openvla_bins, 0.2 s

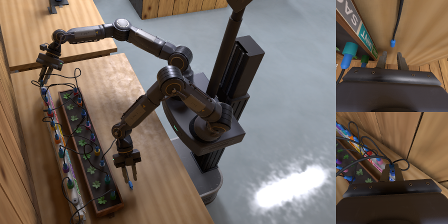R -593 -147 1526, -35 94 -2, -93 -34 13, 13. L -162 291 1400, 14 96 23, 92 -21 33, 29. Base. Camera 1326, 13 -63 -76

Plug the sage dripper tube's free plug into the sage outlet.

127 130 130 128 128 128 0 128 130 131 128 128 128 67 128 128 128
